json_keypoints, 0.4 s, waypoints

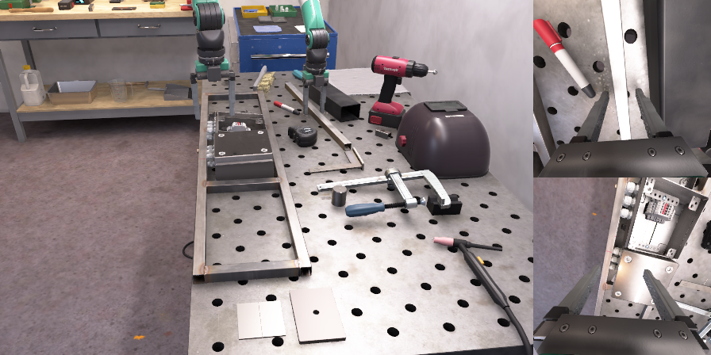R 409 -182 1010, 0 0 -100, 0 100 0, 80. L 130 201 867, 0 0 -100, -2 100 0, 49. Base. Camera 1542 -330 1483, -83 21 -51, 25 97 0
{"right": {"points": [409.3, -181.5, 1130.4, 409.4, -231.5, 1010.4, 409.4, -131.5, 1010.4]}, "left": {"points": [129.6, 200.5, 987.2, 129.1, 235.2, 867.3, 130.8, 166.2, 867.2]}, "base": [0.0, 0.0, 0.000]}

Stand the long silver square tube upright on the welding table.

{"right": {"points": [408.9, -181.7, 1130.4, 409.0, -231.8, 1010.4, 408.9, -131.8, 1010.4]}, "left": {"points": [129.6, 200.5, 985.2, 129.6, 215.2, 865.2, 130.3, 186.2, 865.2]}, "base": [0.3, 0.1, 0.000]}
